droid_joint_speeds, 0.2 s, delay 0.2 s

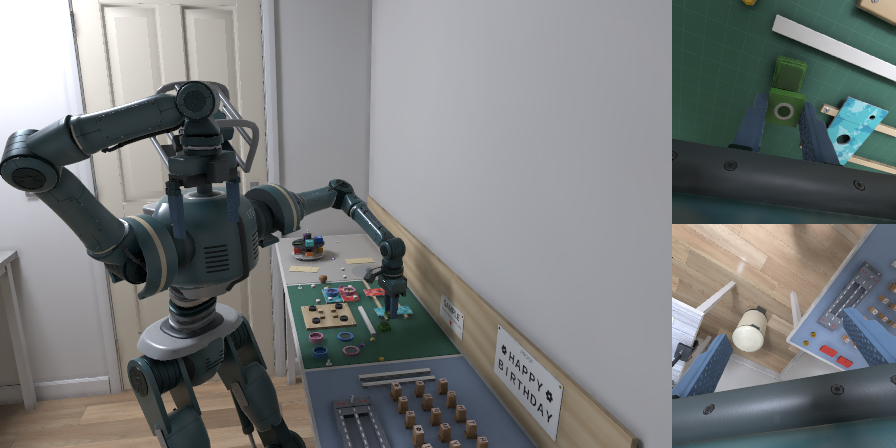R joints -9 140 45 95 -36 106 -142, 331 -252 1313, 0 0 -100, 0 100 0, 110. L joints 32 93 -56 114 82 -68 76, 322 449 860, 0 1 -100, -79 61 0, 31. Torso joints 407. Base. Camera 997 -811 1551, -55 79 -27, 82 57 0

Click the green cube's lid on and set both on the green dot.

[0.00, 0.00, 0.00, 0.00, 0.00, 0.00, 0.00, 0.00, -0.09, -0.01, -0.09, 0.14, -0.15, 0.14, 0.19, 1.00, 0.000, 0.000, 0.000, 0.00]
